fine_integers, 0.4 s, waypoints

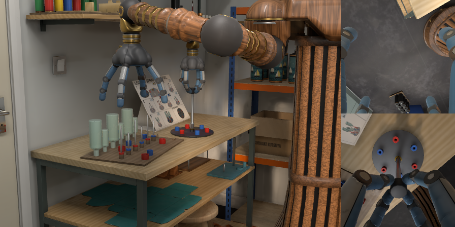R 498 -421 1050, 0 0 -100, -94 33 0, 27, tips 0 -24 178, 25 0 178, -1 23 178, -22 0 178. L 503 446 1135, 0 0 -100, 0 -100 0, 195, tips 0 110 179, 110 0 179, 0 -110 179, -110 0 179. Base. Camera -25 1847 1357, 27 -95 -18, -96 -27 0
49773,-42067,104985,18156,-25571,-11,2726,0,-2377,17804,2521,-30,17809,-58,2309,17829,-2221,8,17775,50278,44561,113473,31412,-1,-48,19540,0,10972,17885,10976,4,17882,0,-10971,17885,-10983,3,17879,0,0,0

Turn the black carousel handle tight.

49706,-42053,104995,7239,-30514,-35,1226,0,-677,16903,37,59,16403,-35,-280,16330,80,12,16370,50272,44575,113536,31410,1,-29,19540,0,10972,17885,10976,4,17882,0,-10971,17885,-10983,3,17879,3,-1,-3
